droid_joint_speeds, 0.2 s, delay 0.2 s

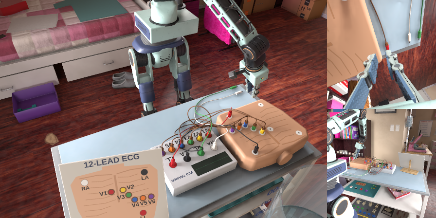R joints 15 57 34 82 -7 54 101, 562 158 161, -16 36 -92, -99 -3 17, 21. Torso joints 422. Base. Camera 1157 -542 860, -65 31 -69, 43 90 0

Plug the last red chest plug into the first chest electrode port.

[0.65, 0.14, 0.36, 0.69, 0.29, -0.84, -0.42, 0.85, 0.000, 0.000, 0.000, 0.00]
